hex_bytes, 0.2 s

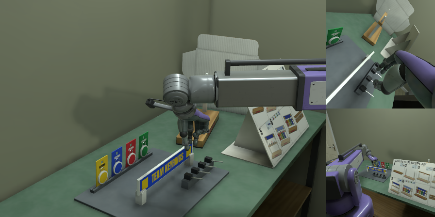R 90 556 1151, 6 100 -2, 46 -1 89, 24, tips 15 28 122, 24 67 123, 6 67 123, -9 32 78, -18 33 70. Base. Camera 697, 1 36 93, 100 -2 0

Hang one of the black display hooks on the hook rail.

7D67499728137F38DABDA800800800800800800800800800800800800800800800800800800
